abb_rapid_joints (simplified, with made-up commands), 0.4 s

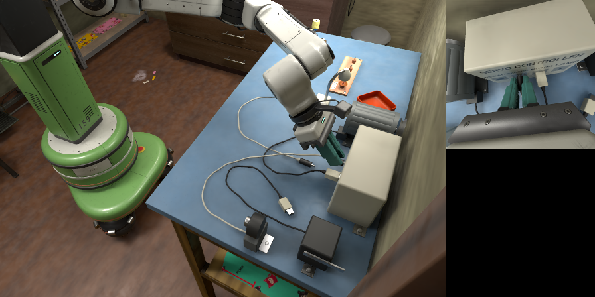R joints -32 78 84 81 -50 -67 132, 1005 -108 59, 62 -5 -78, -8 -100 0, 12. Torso joints 366. Base. Camera 983 -599 621, -31 57 -76, 91 41 -6
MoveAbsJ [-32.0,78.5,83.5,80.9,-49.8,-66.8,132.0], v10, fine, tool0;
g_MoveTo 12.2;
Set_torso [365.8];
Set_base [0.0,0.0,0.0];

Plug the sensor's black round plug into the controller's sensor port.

MoveAbsJ [-31.2,78.2,83.3,79.1,-48.1,-64.9,132.1], v20, fine, tool0;
g_MoveTo 0.5;
Set_base [-0.2,0.0,0.0];
